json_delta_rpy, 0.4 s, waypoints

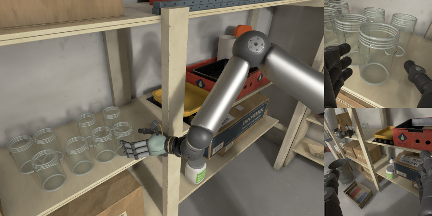R 483 -58 1202, -1 99 -17, 99 -1 -13, 126, tips 0 -75 145, 23 74 147, 0 74 147, -23 74 147. L 189 876 1068, 38 90 -21, 92 -39 2, 87, tips 0 53 145, 23 -52 147, 0 -52 147, -23 -52 147. Camera -403 717 1568, 85 8 -52, 8 -100 -1

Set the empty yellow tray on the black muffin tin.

{"right": {"position": {"x": 0.5, "y": -0.6, "z": -0.2}, "rotation": {"roll": 0.1, "pitch": 0.0, "yaw": 0.0}}, "left": {"position": {"x": 9.7, "y": 23.2, "z": -9.6}, "rotation": {"roll": -0.2, "pitch": 0.2, "yaw": 0.4}, "thumb": {"thumb_x": 0.0, "thumb_y": 0.0, "thumb_z": -0.1}, "index": {"index_x": 0.0, "index_y": 0.3, "index_z": 0.0}, "middle": {"middle_x": 0.0, "middle_y": 0.0, "middle_z": -0.1}, "ring": {"ring_x": 0.0, "ring_y": 0.0, "ring_z": -0.1}}}
